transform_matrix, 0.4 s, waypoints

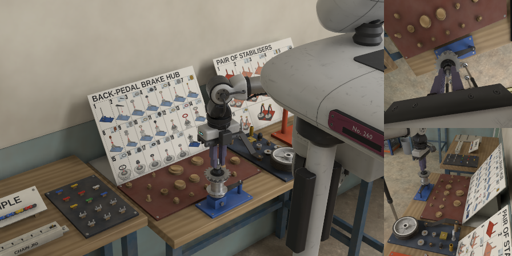R 605 10 149, 0 0 -100, -5 -100 0, 16. Camera -442 791 948, 74 -49 -47, -55 -84 1
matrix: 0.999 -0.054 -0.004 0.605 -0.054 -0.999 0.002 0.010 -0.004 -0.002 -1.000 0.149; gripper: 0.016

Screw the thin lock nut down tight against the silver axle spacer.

matrix: 0.582 -0.813 -0.006 0.606 -0.813 -0.582 -0.002 0.010 -0.002 0.006 -1.000 0.149; gripper: 0.000
